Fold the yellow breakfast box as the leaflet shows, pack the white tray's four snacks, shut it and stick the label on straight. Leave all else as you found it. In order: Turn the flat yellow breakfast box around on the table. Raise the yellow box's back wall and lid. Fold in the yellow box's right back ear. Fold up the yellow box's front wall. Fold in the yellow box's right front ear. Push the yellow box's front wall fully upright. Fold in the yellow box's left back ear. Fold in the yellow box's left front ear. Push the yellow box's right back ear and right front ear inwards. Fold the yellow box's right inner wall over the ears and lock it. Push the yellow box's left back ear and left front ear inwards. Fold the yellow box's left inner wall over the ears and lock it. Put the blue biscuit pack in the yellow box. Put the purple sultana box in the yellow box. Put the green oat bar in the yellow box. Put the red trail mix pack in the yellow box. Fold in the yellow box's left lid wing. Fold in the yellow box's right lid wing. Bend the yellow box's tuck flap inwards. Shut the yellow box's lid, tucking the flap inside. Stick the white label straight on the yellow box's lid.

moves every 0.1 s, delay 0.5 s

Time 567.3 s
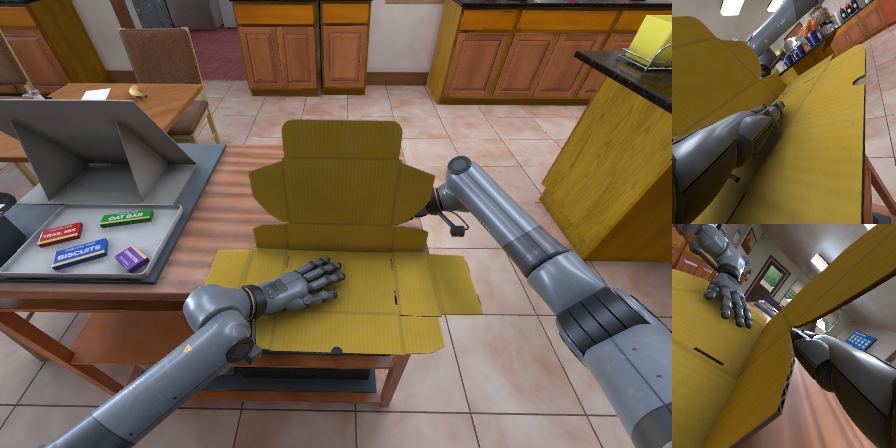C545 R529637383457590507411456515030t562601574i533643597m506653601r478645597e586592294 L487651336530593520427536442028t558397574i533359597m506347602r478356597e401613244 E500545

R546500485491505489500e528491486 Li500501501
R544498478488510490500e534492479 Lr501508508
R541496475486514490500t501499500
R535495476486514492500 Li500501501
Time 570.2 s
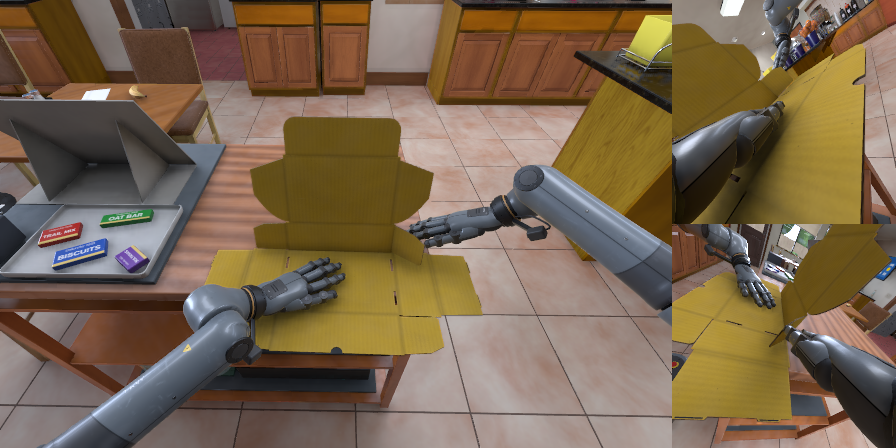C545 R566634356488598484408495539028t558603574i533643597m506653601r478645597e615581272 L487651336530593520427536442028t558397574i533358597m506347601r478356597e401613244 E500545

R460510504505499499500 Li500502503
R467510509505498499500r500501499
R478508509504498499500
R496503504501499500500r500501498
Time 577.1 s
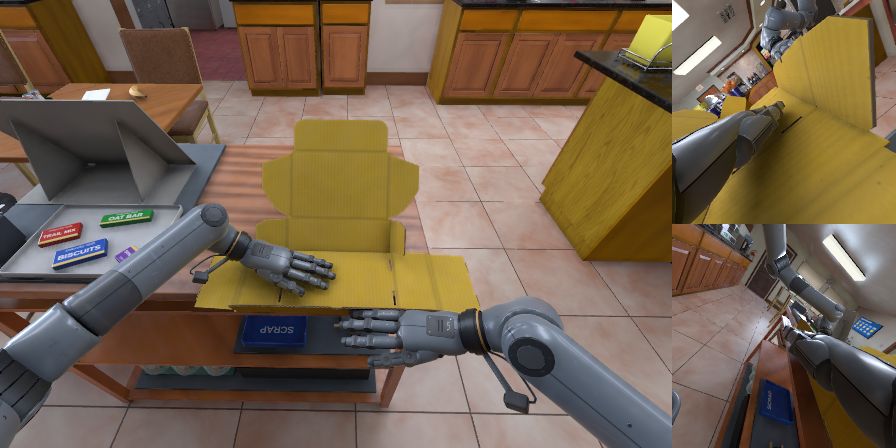C545 R527636306470595507408469523029t558603574i534644595m506653601r479641602e613599225 L474650347529596494405529513028t558397574i533358597m506347601r478356598e401598280 E500545

R500508517495503501500r500502496 Lm500511511r500503503
R500510514496503501500r500502498 Li500502502
R500509510r500502500
R500507506r500501501
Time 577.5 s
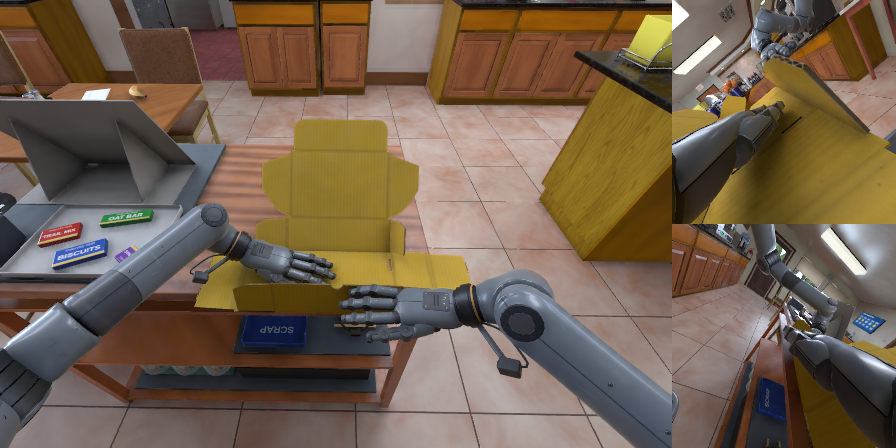C545 R528633314470595503408470526029t558603574i534644595m506653601r478644594e612601234 L475650347529596494405529513028t558397574i533358597m506347601r478356597e401598280 E500545

R500500499r500500502 Lr500502503
R501494493501500499500
R501492485504499498500r500500502
R501494478505498498500r500499502 Lr501504504
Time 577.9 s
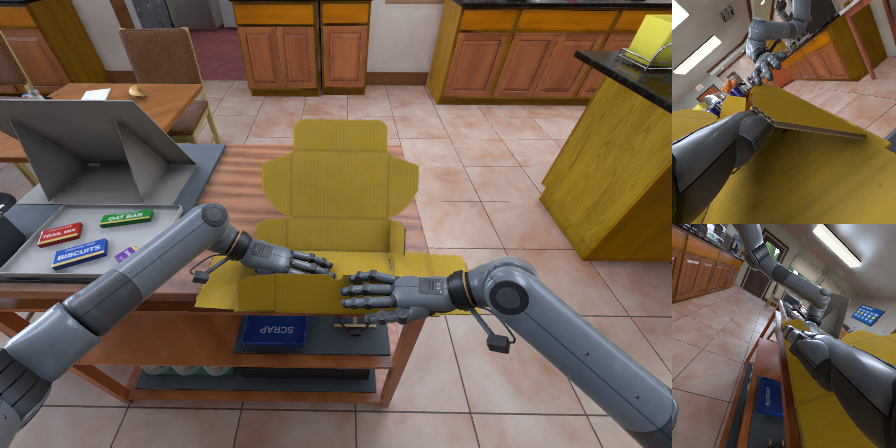C545 R527636320468595498409470530029t558603574i534644595m506653601r478646590e610603241 L475650347529596494405529513028t558397574i533358597m506347601r478356597e401598280 E500545

R501498475506498499500 Lm500512511
R500503475505498499500r500499502
R501508476503499500500r500499503 Lm500512511r501504505
R504510478501499500500r500499503 Lm500512512
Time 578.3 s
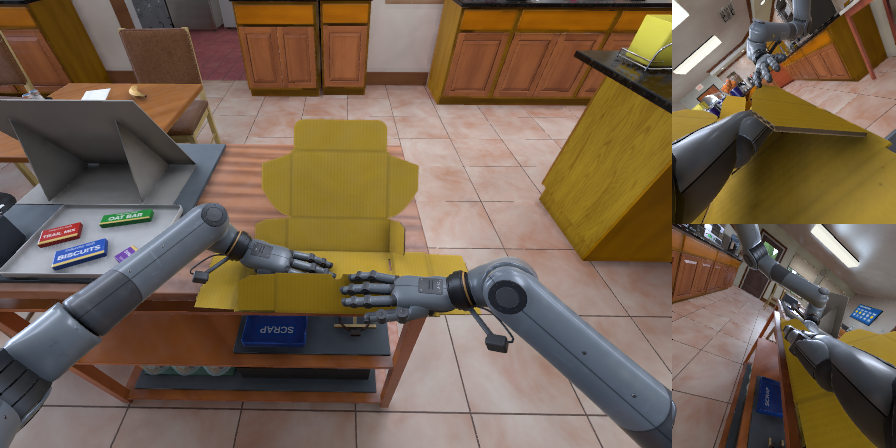C545 R528635319468595500409470529029t558603574i534644595m506653601r478647592e611602238 L475650347529596494405529513028t558397574i533358597m506347601r478356597e401598279 E500545

R518508483500498497500r501496505
R534505488499498494500r500497503 Lr500503504
R546502493498497492500
R551500495497497490500e510477489
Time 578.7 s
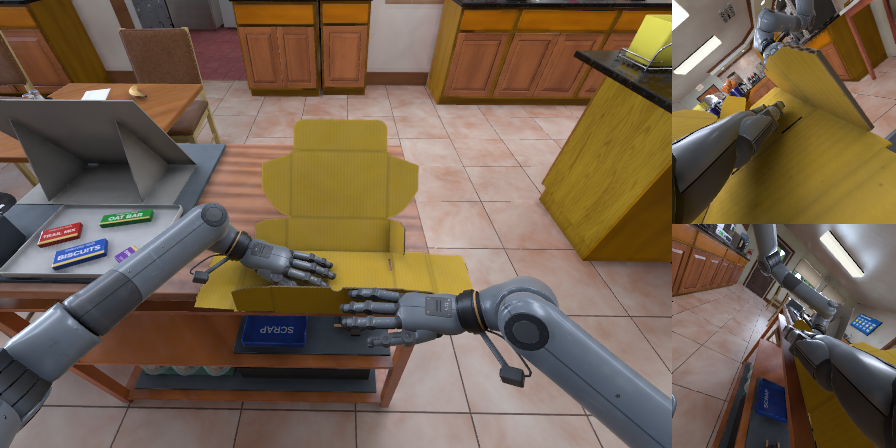C545 R528634310470595506408469524029t558603574i534644595m506653601r478647593e613599229 L475650347529596494405529513028t558397574i533358597m506347601r478356597e401598280 E500545

R554499496497496489500 Lr500502503
R552499497497496489500
R543499498497497491500 Lr500502502
R530499498498498493500 Lr501504504
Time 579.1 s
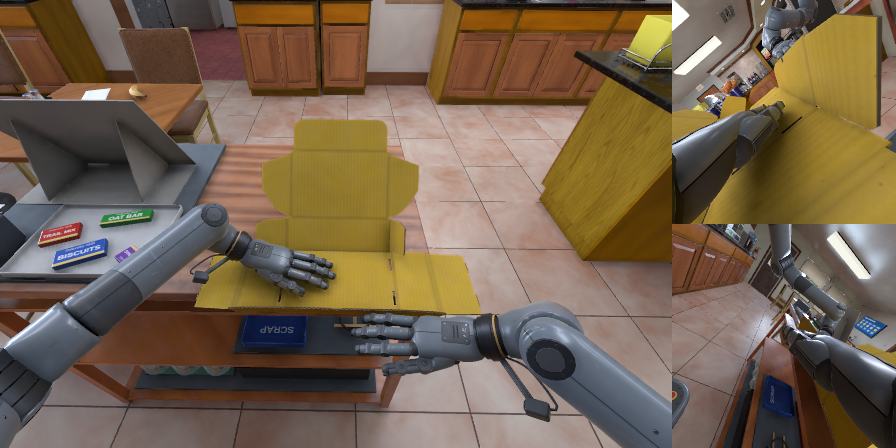C545 R538637301474596507406474522029t558603574i534644595m506653601r478644598e617590218 L475650347529596494405529513028t558397574i533358597m506347601r478356597e401598279 E500545

R516500499 Lm500512512r500503502
R505500501 Li500501502m500512512
hold
Li500500501r500502501
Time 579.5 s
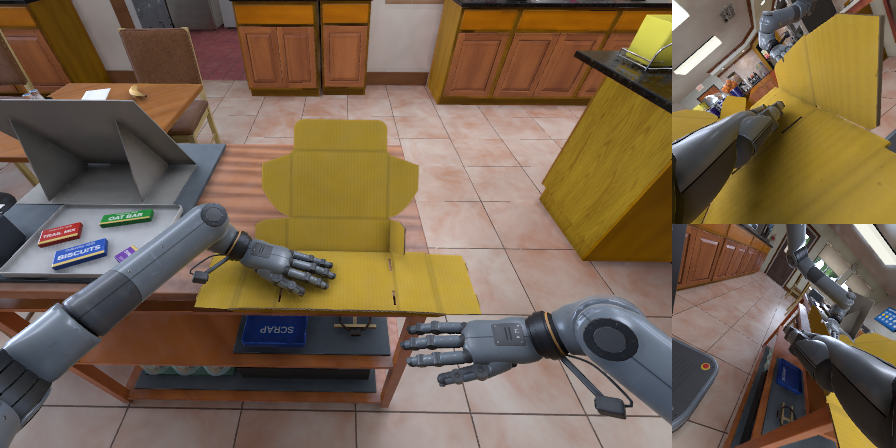C545 R558637299487599503402487518029t558603574i534644595m506653601r478644597e620583214 L475650347529596494405529513028t558397574i533358597m506347601r478356598e401598279 E500545

R499501502 Lr500502500
R498500510 Li499502502m500511511
R497498519499500499500 Li499504504r500502500
R495496529498500499500 Li499503503
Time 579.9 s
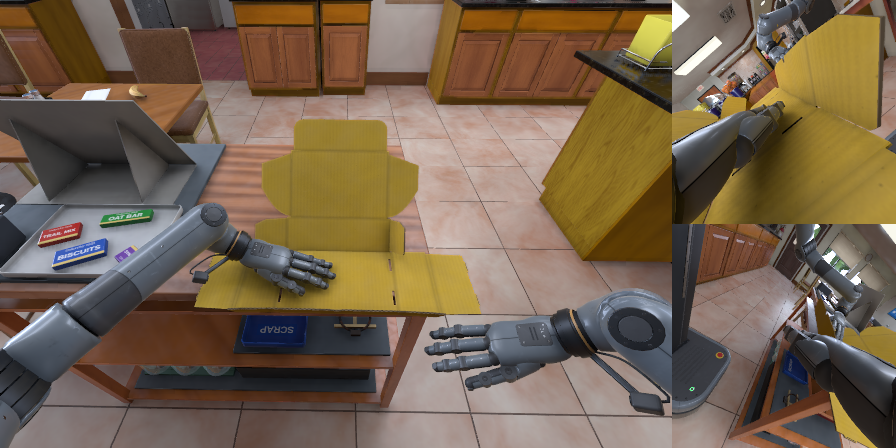C545 R567636298493600501402493516029t558603574i534644595m506653601r478644597e620581213 L475650347529596494405530513028t558397574i533358597m506347602r478357599e401598279 E500545

R494494536495501499500 Li500501501r500500499
R494491537490505498500 Li500500499r500499498
R494489534484509497500
R490487531479513497500 Lr500502503
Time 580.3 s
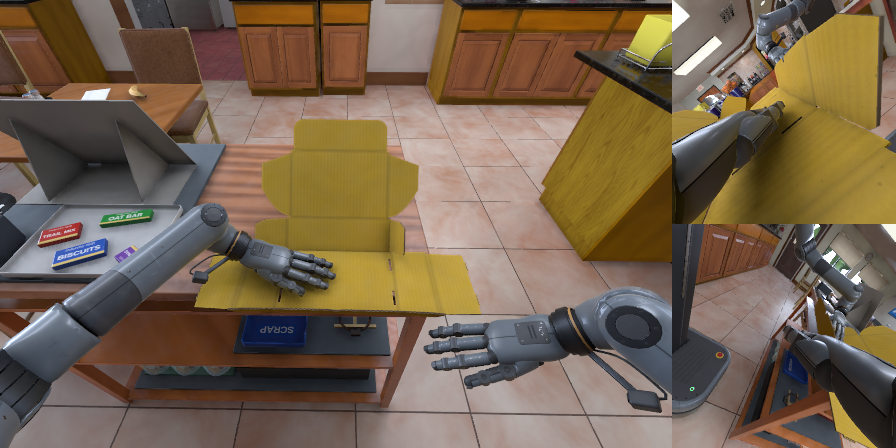C545 R566636301494600501402494516029t558603574i534644595m506653601r478644597e621581218 L474650347529596494405529513028t558397574i533358597m506347601r478357597e401598280 E500545

R483486526477515496500r500501499 Li500501502m500512512r500500502
R474486518477514494500r500501499 Lr500500502
R468488508480513494500 Lr500498499
R465493494485511496500i500500499 Lr500501502
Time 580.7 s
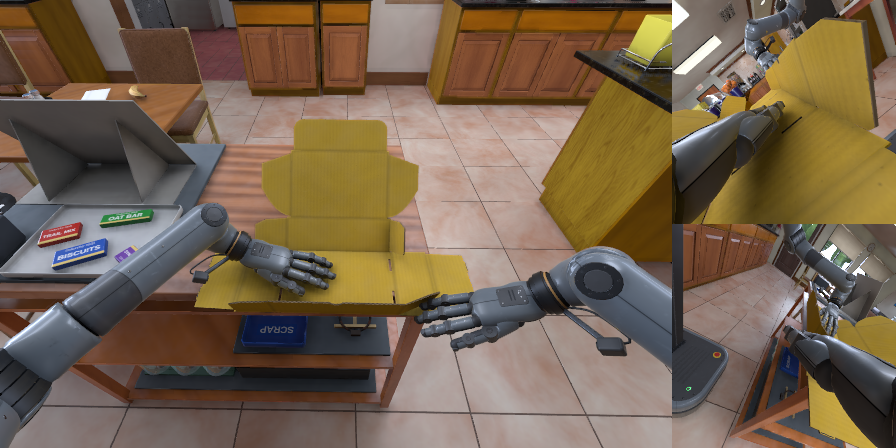C545 R564634312496600492402497519029t558603574i534644595m506653601r478643598e623583233 L474650347529596494405529513029t558397574i533357596m506346601r478356595e401598280 E500545

R467497483490508498500i500500499
R478499484495505499500
R491501493499502500500i500499501 Lm500513513r500502503
R507501506502499501500
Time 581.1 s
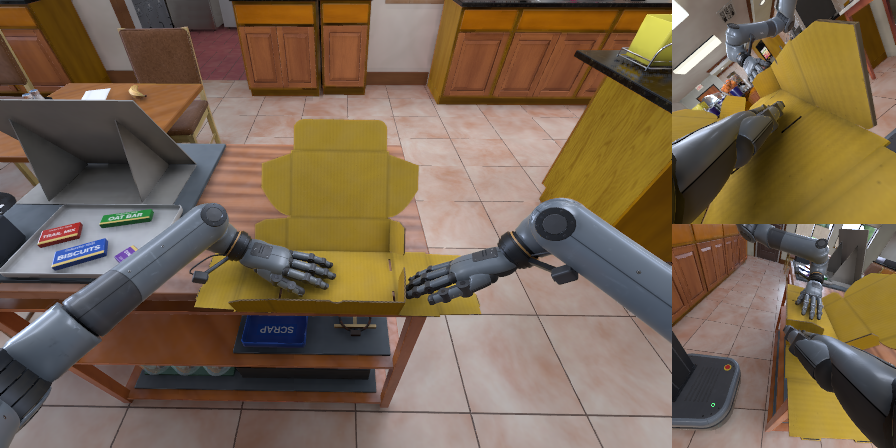C545 R558628322497592461408513536028t558603574i533644596m506652602r478644597e620584254 L474650347528596494405529513029t558397574i533357596m506346600r478355596e401598279 E500545

R521500517504496501500 Lm500513513
R535502519509494504500 Lm500514513r501504504
R542504515514492507500 Li500501501r501505505
R541500508519491508500 Lr501504504
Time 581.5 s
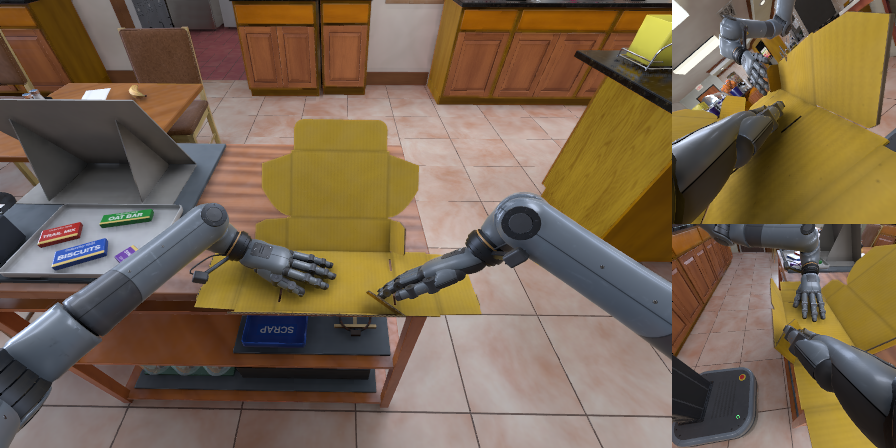C545 R545626317495584447414523545028t558603574i533643596m506653601r478644597e618586259 L474650347528596494405529513029t558397574i533357596m506346600r478355596e401598280 E500545

R534494505522490509500 Lm500514513r500501501
R519483507524489508500 Li500501500r500501501
R507475510525490507500
R500476510520492505500
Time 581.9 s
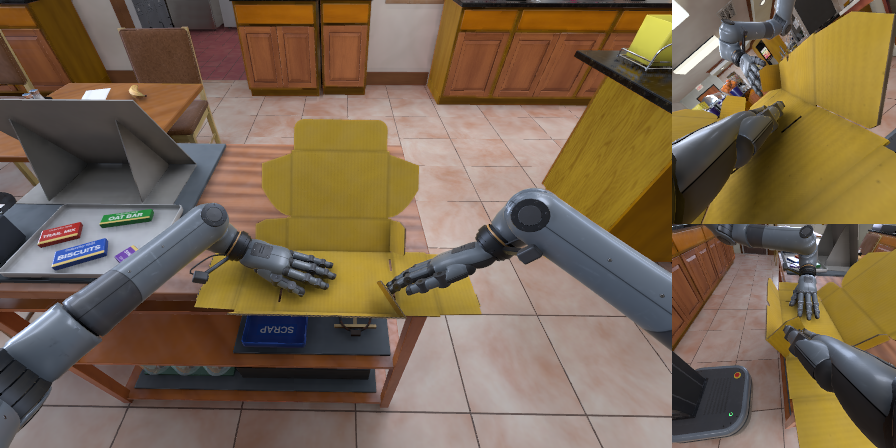C546 R553626322495588453411517542028t558603574i533642596m506653601r478644597e619585257 L475650347529596494405529513029t558397574i533357596m506346600r478355597e401598279 E500545

R499483507514494503500 Li500502501
R499491505508496501500
hold
hold
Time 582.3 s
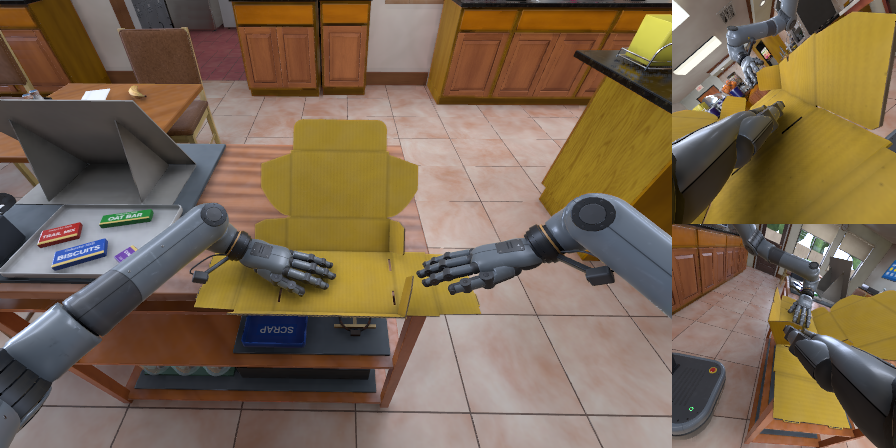C545 R567623326488598482405494530028t558603574i533642597m506653601r478644597e622583246 L474650347529596494405529513028t558397574i533357597m506347601r478356597e401598280 E500545

R500501501 Li500500501
Lr500502502
Rt511492504i499496505m500498502r500499501 Li500501502
Rt523468520i498488513m500488511r501494506
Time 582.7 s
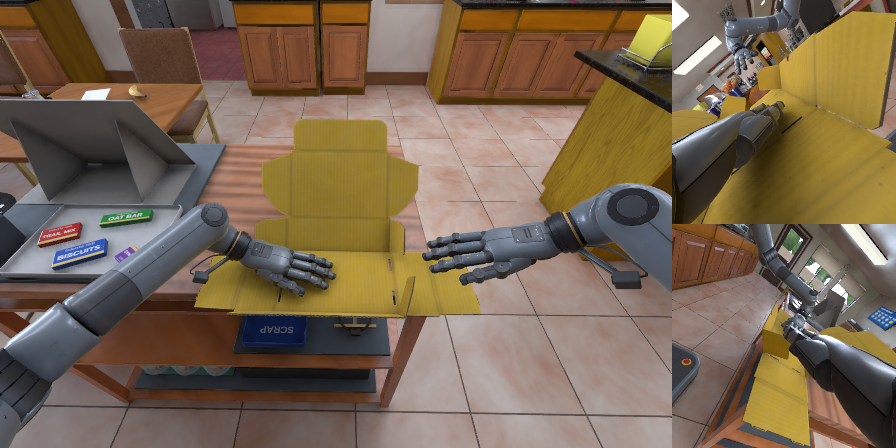C545 R567615329484599503403484518028t558603574i533642597m506653601r478644597e622584242 L475650347529596494405529513028t558397574i533358596m506347601r478356597e401598280 E500545

Rt514438538i497472522m500473518r502486512 Li499502503
Rt481414546i497470521m500465519r503474519
Rt446415532i498479513m500469512r503472518 Li499501502
Rt448441514i499487506m500479506r502479511 Li500500501m500514514
Rt463467500r501487506
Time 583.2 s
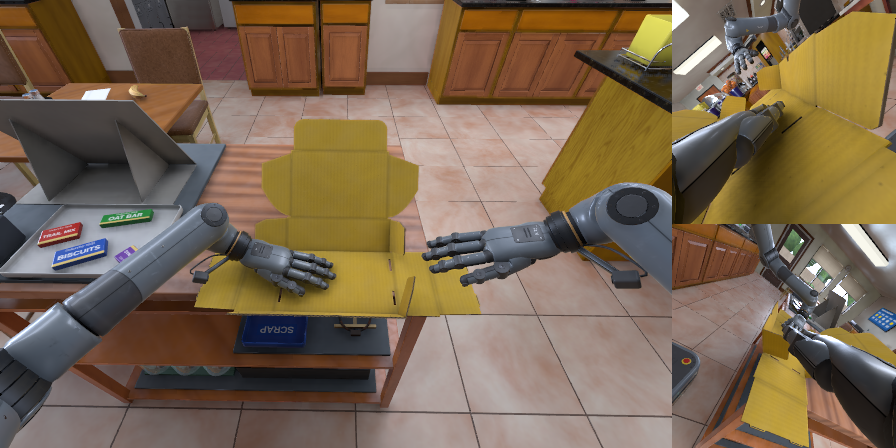C545 R567615329484599503403484518030t563600576i533641599m506652602r478644597e622584243 L475650347529596494405529513028t558397574i533358596m506347601r478356597e401598279 E500545

Rt484485497 Li499500500
Rt491493498r500497501 Li500501501
hold
Li499504504m500514513r500502503
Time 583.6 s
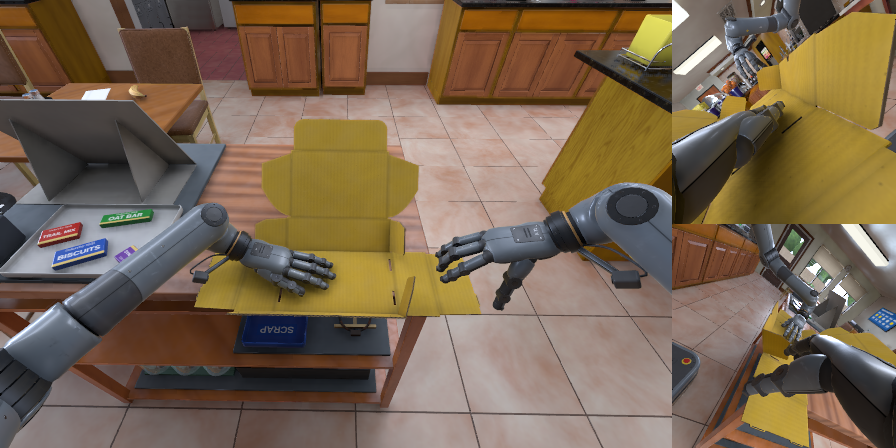C545 R567615329484599503403484518093t535501625i529610622m506612624r481613619e622584243 L475650347529596494405529513028t558397574i533357597m506347601r478356597e401598280 E500545

R493499502499502500500 Li500500499
R482498503498505499500
R468496504498509498500 Li500499498r500501501
R455494505497512497500 Li500499497
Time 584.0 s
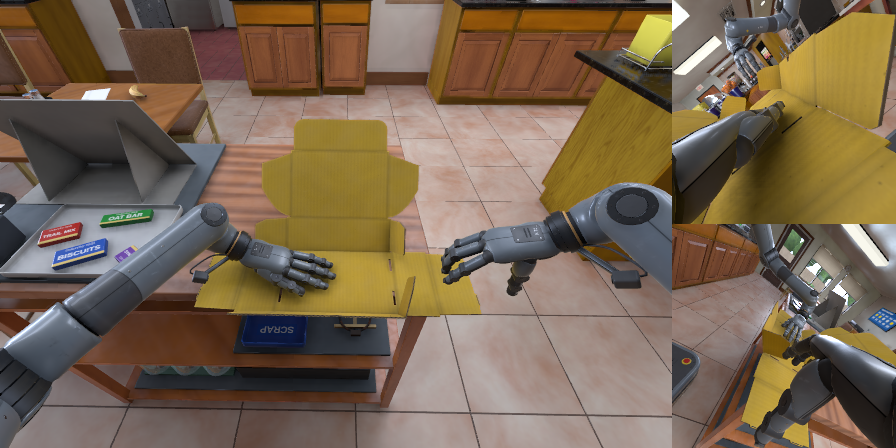C545 R567615329484599503403484518096t518488622i529606623m506608625r482607621e622584243 L475650347529596494405529513028t558397574i533358597m506347601r478356597e401598280 E500545

R447493506497514496500 Li500499497
R445493506497515496500 Li500499497m500513512
R445493506497515496500 Li500499497
R444492506497515496500 Li500499497
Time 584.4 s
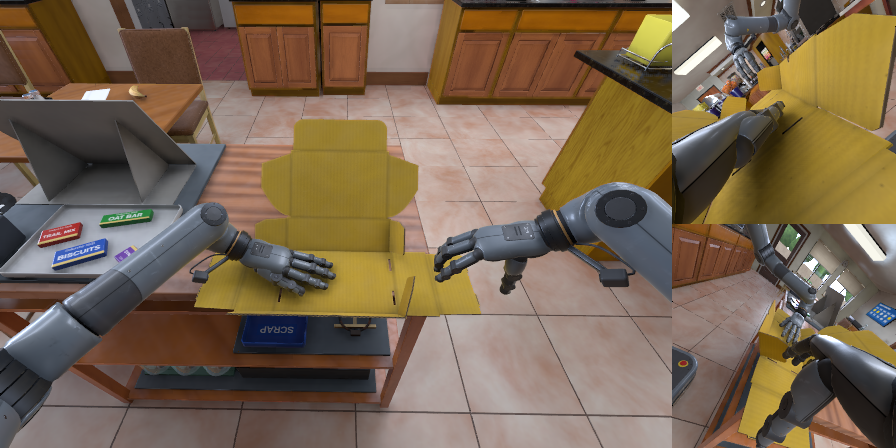C545 R562615330485599502404485523096t517487622i529606623m506608625r482607621e622584244 L474650347529595494405530513027t558397574i533358598m506348602r478356598e401598280 E500545

R446493505497516497500 Li500499496
R448494504497517497500 Li500499495
R458499498498521498500 Li500501498
R473506490500527499500 Li500500499
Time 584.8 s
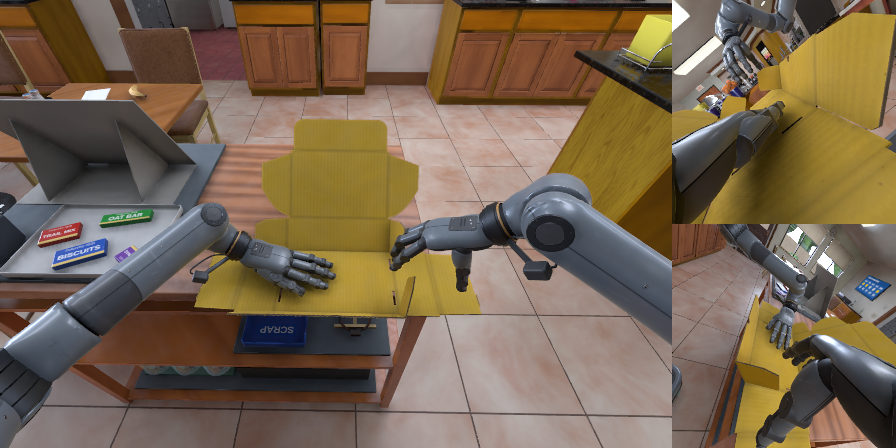C545 R540612332492600500410492543096t517487622i529606623m506607625r482607621e621583253 L475650347529596494405529513028t558397574i533358598m506347602r478356597e401598280 E500545

R485511482502532500500e484525496 Li500498500
R492512479503534501500
R495517482503533501500 Li500500502
R496525487502529501500 Li500502503r500503502
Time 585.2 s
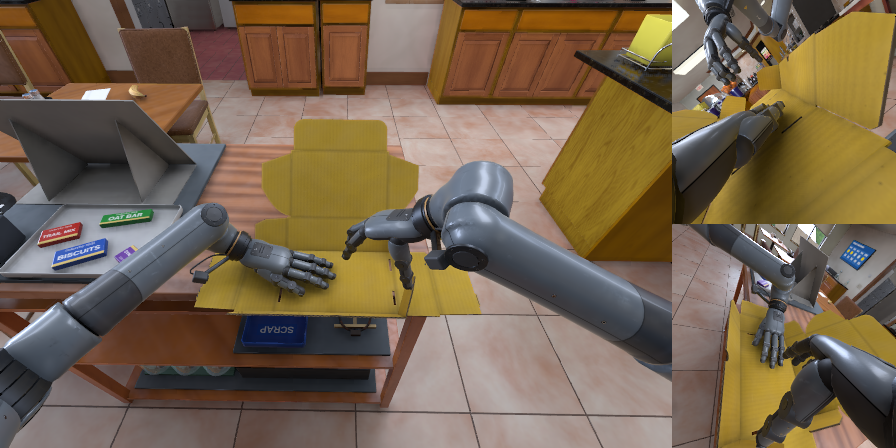C545 R518609334496600496424499564096t517487622i529606623m506608625r482607621e612587271 L475650347529596494405529513028t558397574i533357595m506347601r478355597e401598279 E500545

R498526498501521501500
R500521510500511500500
R501511519500505499500 Lm500515514r500502502
R500500524 Lr500501501
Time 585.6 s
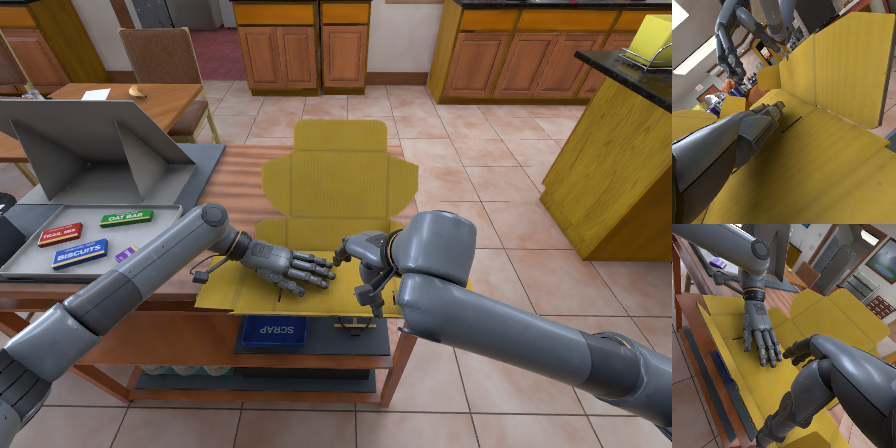C545 R512613327495600501461497592096t517487622i529606623m506607625r482607621e604597273 L474650347528596494405529513029t558397574i534355594m506347601r478355596e401598280 E500545

R500500521500500500500 Lr500500501
R500509513t500503501
R501519504t500505502 Li500501501r500501502
R501525497e506503490 Lr501503503
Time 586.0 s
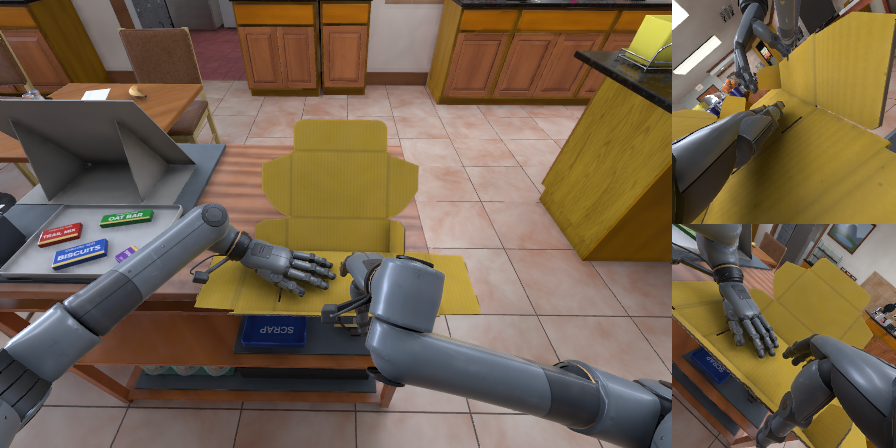C545 R511623329495600504487495599096t517486622i529606623m506607625r482607621e597605271 L474650347529596494405529513029t558397574i533357596m506347601r478356596e401598280 E500545

R501525495t500504501
R500523497 Lm500515514r501503503
R500519500
R500513501
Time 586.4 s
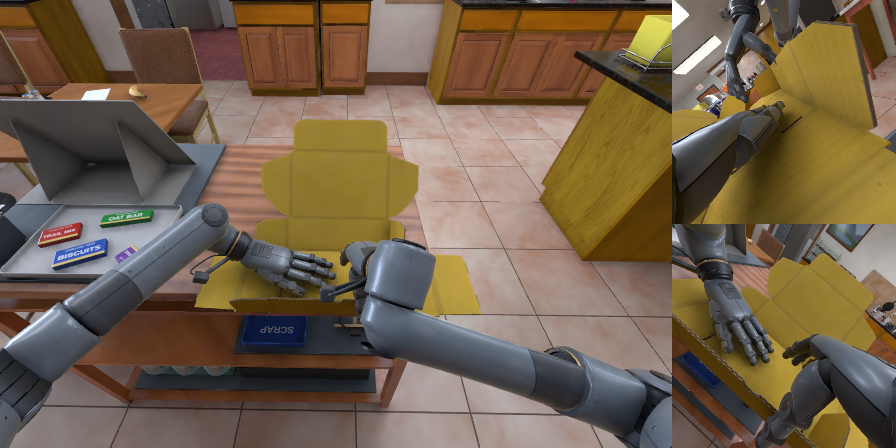C545 R511626334495600504488495599096t517485621i529606623m506607625r482607621e597605271 L475650347529596494405529513029t558397574i533357596m506347601r478355596e401598279 E500545

R500511500
Rt500499500
Rm500499501 Lr501502503
Rt500499499
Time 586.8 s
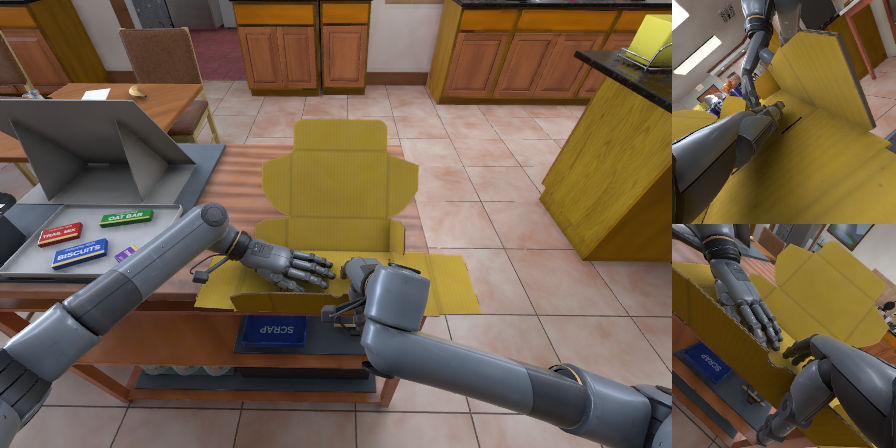C545 R511634332495600504487495599096t517489622i529606623m506607625r482607621e598606269 L475650347529596494405529513028t558397574i533357596m506347601r478356597e401598280 E500545

hold
Rm500498502
hold
Rt500501500 Lm500514514
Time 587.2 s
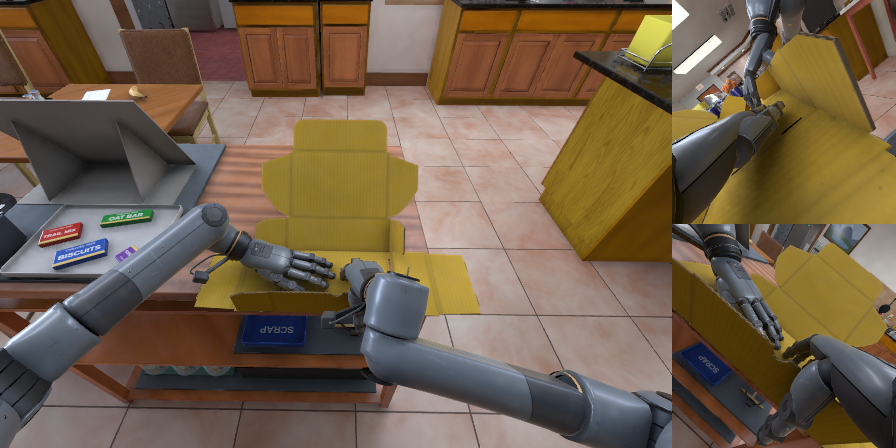C545 R511634333494600508488492599096t517489622i529606623m506608624r482607621e598606268 L474650348528596494405529512028t558397574i533357596m506347601r478356597e401598280 E500545

Rt501502501
Rt501503501
Rt501503501m500498502
Rt500503501 Lm500513513
Rt500502500
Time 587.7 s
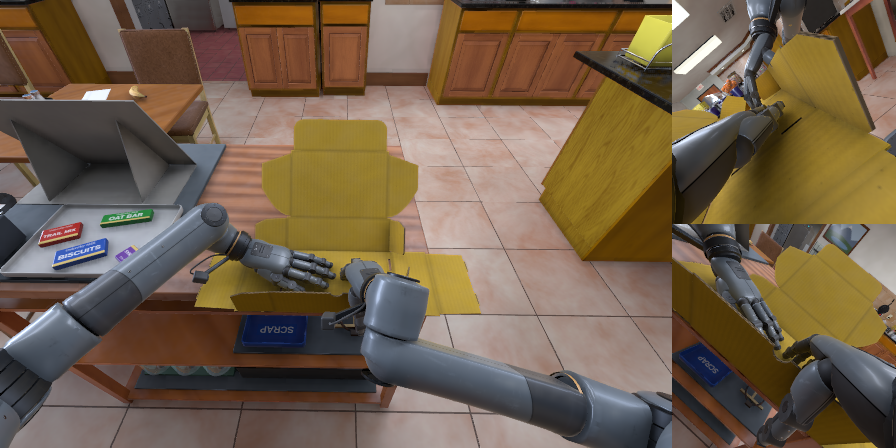C545 R511634333495600508488491599096t517489621i529606623m506608624r482607621e598606268 L474650348529596494405529512028t558397574i533357596m506347601r478356597e401598280 E500545

Rt500501500
hold
Rm500498501
hold
hold
Rm500497502 Lm500513512
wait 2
Lm500514512r501502502
Rm500497501
L498507499
L498501499m500515513
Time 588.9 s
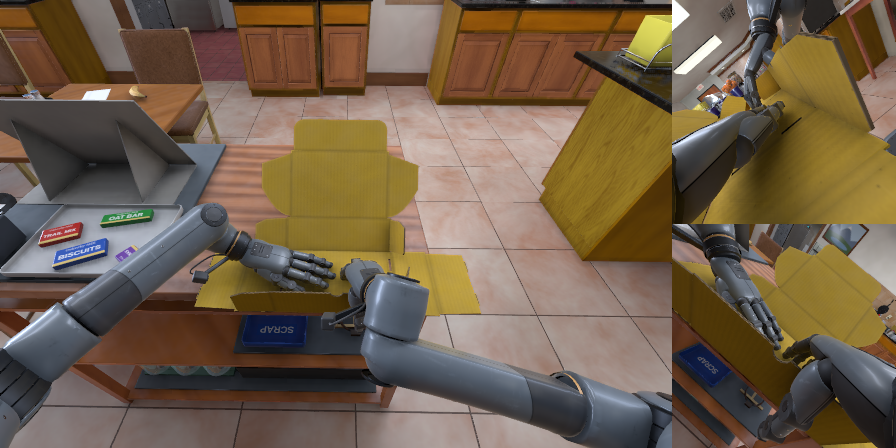C545 R511634333495600508488491599096t518492622i529606623m506608624r482607621e598606267 L474650348529596494405529512028t558397574i533357596m506347602r478356597e401598280 E500545

L496493499m500514513
L491484500500500505500
L482480500500499505500m500509508r500499499
Rt499499500 L467484500499496505500m500506505r500498498
R501509501 L454491499498494505500m500491493
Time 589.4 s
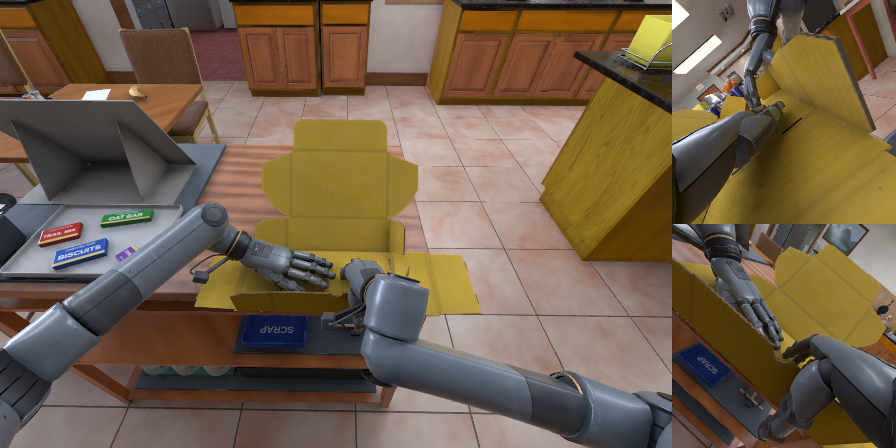C545 R511634333495599508488491599096t518492622i529606623m506607624r482607621e598606267 L474650347528596494405529512028t558397574i533358597m506348602r478356598e401598280 E500545

Rt499500500 L448495498498493506500m500488490e477482482
L445496498499493506500m500489490e478481482
L445497499499493506500m500494493e480481482
Rm500497502 L446497499498492506500m500497496
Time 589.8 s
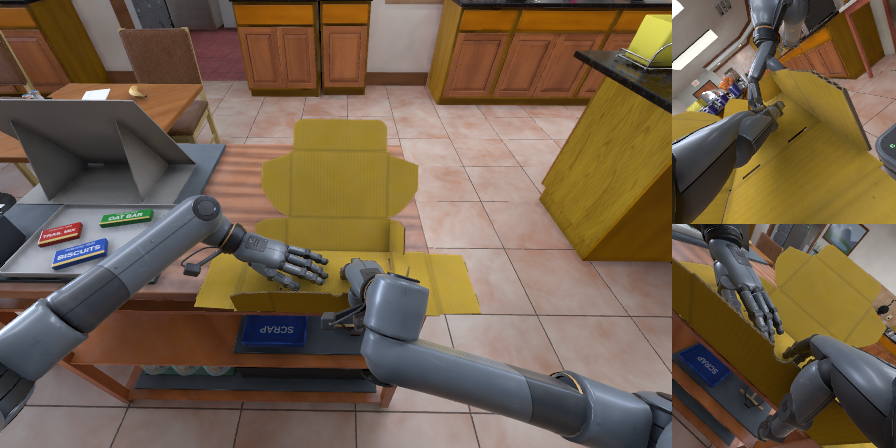C545 R511634332495599508488491599096t518492622i529606623m506607624r482607621e598606267 L469642346523597494404524511021t558397574i533358597m506361614r478357599e395593277 E500545

L448497500498492506500
L454497504497492505500m500499499
Rt501500500m500496502 L469499517496491504500
L485500531495490502500
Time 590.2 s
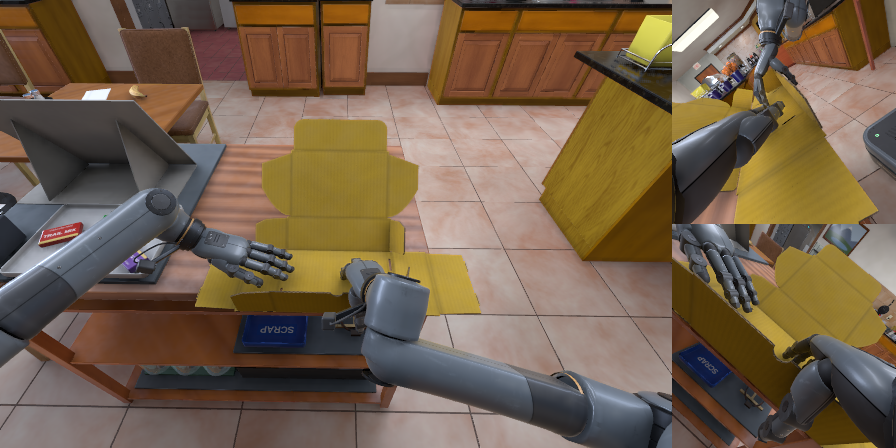C545 R511634333495600508488491599096t517492622i529606623m506607624r482607621e598606267 L449640346517598495401517502026t558397574i533358597m506350605r478356597e388588271 E500545

Rm500495502 L497501540495489500500
Rm500494502 L503501544495488499500
L505501546495488500500
L508501546495489500500
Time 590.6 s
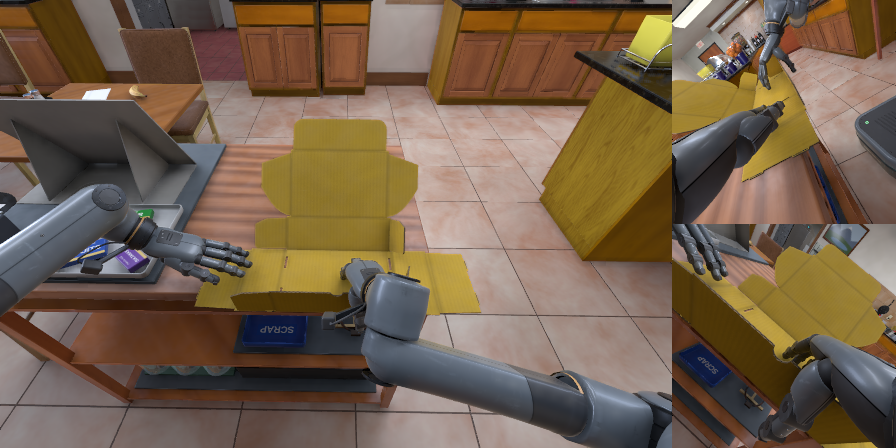C545 R511634333495600508488491599096t517492622i529606623m506608624r482607621e598606267 L427638346509599494401509490028t558397574i533358597m506347601r478356597e382581266 E500545

Rm500493502 L517501544496491500500
L525501537497494500500
L532500520499498500500
R501509500 L534499501500501500500e502502501
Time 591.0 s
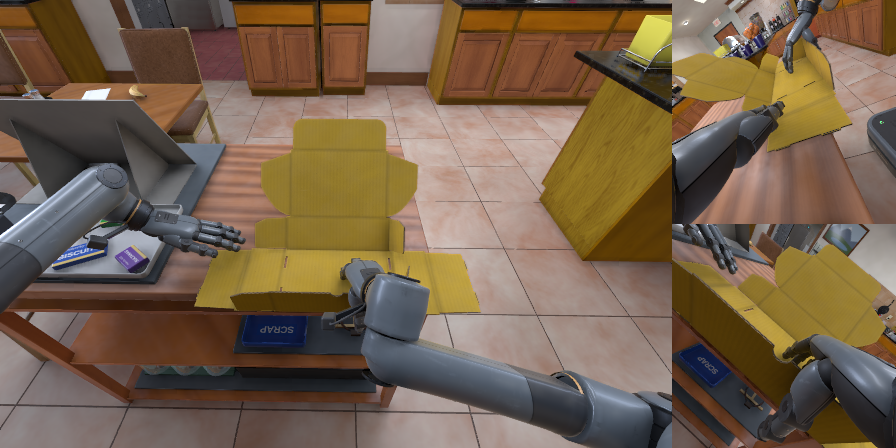C545 R511634333494599508487491599096t518492622i529606623m506609625r482607621e598606267 L424638363511599487405506471028t558397574i533358597m506347601r478356597e391583281 E500545

Rm500493501 L525497482499504500500
L513496470499506500500
Rm500492502 L505496466501508500500
Rt499500500 L503495466503510500500
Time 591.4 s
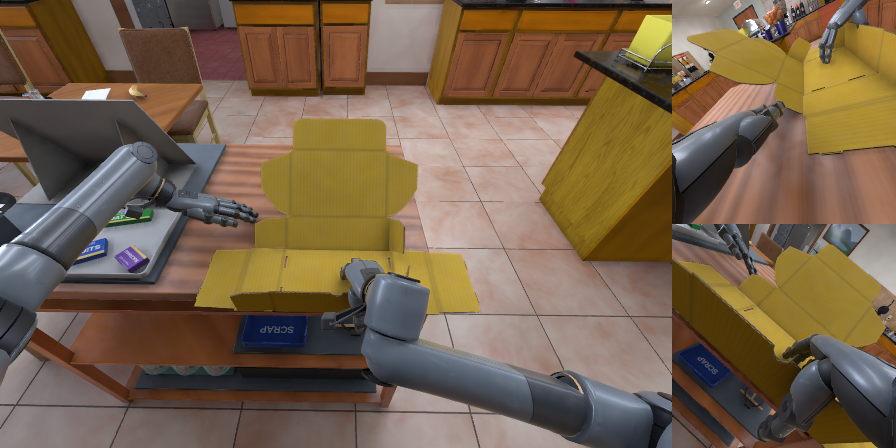C545 R511634333494599508487491599096t518492622i529606623m506609625r482607621e598606267 L430638378513598483409505460028t558397574i533358597m506347601r478356597e402582293 E500545

Rm500492502 L502495468505512500500i500499499
Rm500491502 L504496469506512501500
L509497467506509501500
L516499469505505500500
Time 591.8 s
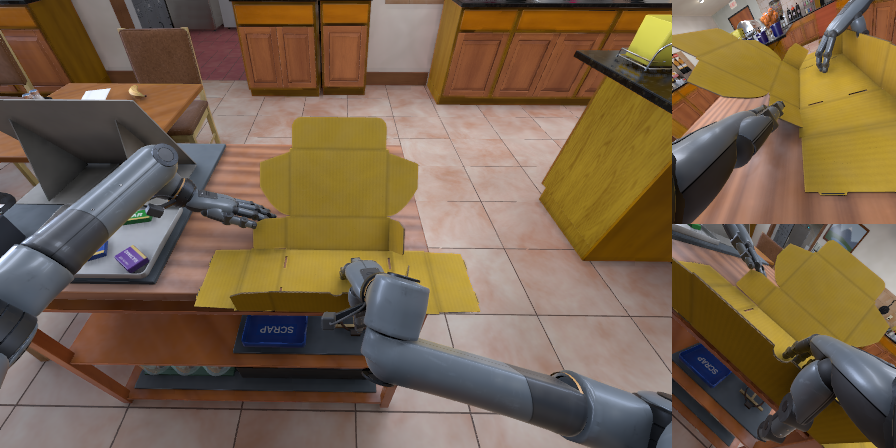C545 R511634333494599508487491599096t518492622i529606623m506608624r482607621e598606267 L440636372511598481407504464028t558397574i533358597m506347601r478356597e398583289 E500545

L525502477505502500500e491499483
Rm500491503 L534505489505500500500e499502495
Rt501500500 L539509502505501501500
L538511510505502501500m500499499
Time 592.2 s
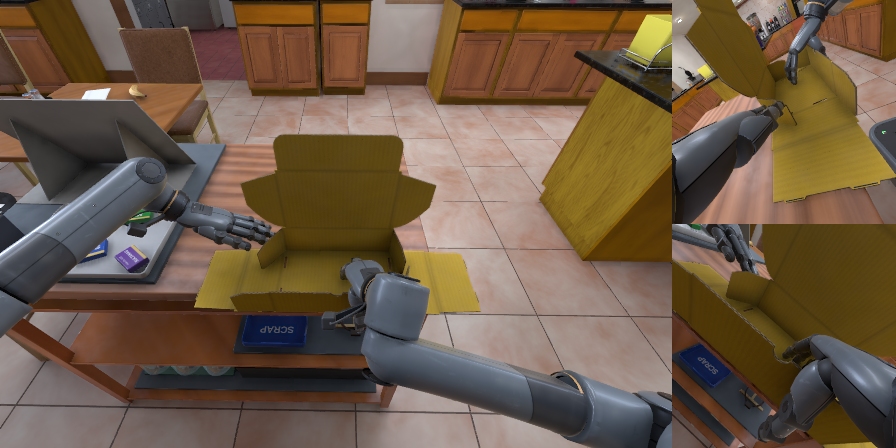C545 R511634333494599508487491599096t517492622i529606623m506608624r482607621e598606267 L442634356508599488402505481028t558397574i533357597m506347601r478356597e388583275 E500545

L530509512504502501500
Rm500490502 L517506508502501500500
L499501501500500499500
L482496494498499499500
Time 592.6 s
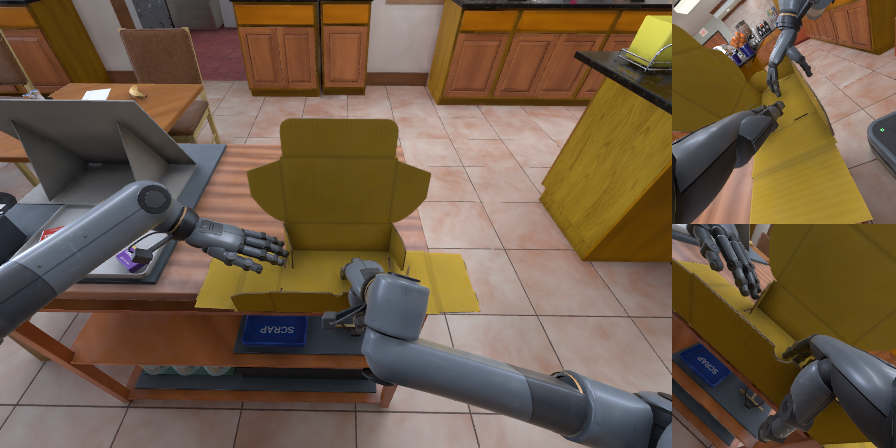C545 R511635333494599508487491599096t517492622i529606623m506608624r482607621e598606267 L453635347507600495401506484028t558397574i533357596m506348602r478356597e387585272 E500545

L468492490496498500500i500500501
L461491491495499500500
L455495495498503500500
L456500499502505500500
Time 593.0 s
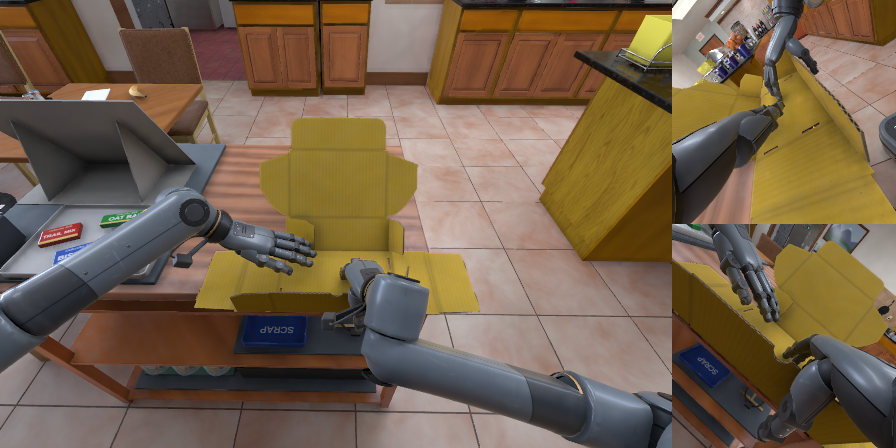C545 R511635333494599509487491599096t518492622i529606623m506608625r482607621e598606267 L463638351506600500401506487029t558397574i533357596m506347601r478356597e391588276 E500545

L473501501502504500500i500500499
L491501501
Rm500490502 Li500500499
Rt499500500
